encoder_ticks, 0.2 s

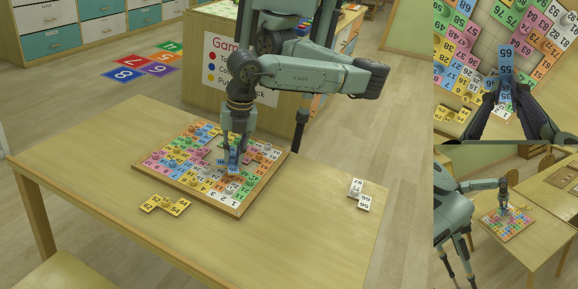R joints -58 92 81 114 85 97 102, 671 9 71, 0 0 -100, -37 93 0, 19. Torso joints 550. Base. Camera 1390 178 603, -79 -24 -56, -34 94 8
1387,3097,2969,3348,3009,3156,3204,19,550,0,0,2048

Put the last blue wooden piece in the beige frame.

1412,3092,2963,3380,3002,3160,3345,11,550,0,0,2048
